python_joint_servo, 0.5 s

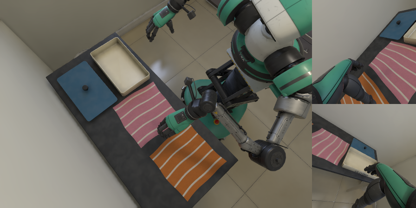R joints 34 112 -9 140 86 -59 52, 414 -275 194, 0 0 -100, 100 0 0, 96, tips 15 -12 123, 21 106 124, 4 106 125, -13 107 122, -28 104 102. L joints 74 41 -47 114 47 -98 51, 549 141 171, 0 0 -100, -100 0 0, 96, tips 15 12 123, 21 -106 124, 4 -106 125, -13 -107 122, -28 -104 102. Torso joints 188. Base. Camera 693 285 936, -14 -31 -94, -92 40 1
right.servo_j([0.601, 1.947, -0.149, 2.449, 1.504, -1.035, 0.915])
right.gripper.move(0.096)
right.move_thumb(0.015, -0.012, 0.123)
right.move_index(0.021, 0.106, 0.124)
right.move_middle(0.004, 0.106, 0.125)
right.move_ring(-0.013, 0.107, 0.122)
right.move_little(-0.028, 0.104, 0.102)
left.servo_j([1.290, 0.722, -0.827, 1.984, 0.818, -1.711, 0.894])
left.gripper.move(0.096)
left.move_thumb(0.015, 0.012, 0.123)
left.move_index(0.021, -0.106, 0.124)
left.move_middle(0.004, -0.106, 0.125)
left.move_ring(-0.013, -0.107, 0.122)
left.move_little(-0.028, -0.104, 0.102)
torso.move(0.188)
base.move(0.000, 0.000, 0.000)

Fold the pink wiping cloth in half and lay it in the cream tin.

right.servo_j([0.599, 1.946, -0.148, 2.449, 1.503, -1.035, 0.915])
left.gripper.move(0.074)
left.move_index(0.016, -0.106, 0.124)
left.move_middle(0.005, -0.045, 0.087)
left.move_ring(-0.010, -0.041, 0.089)
left.move_little(-0.022, -0.050, 0.099)
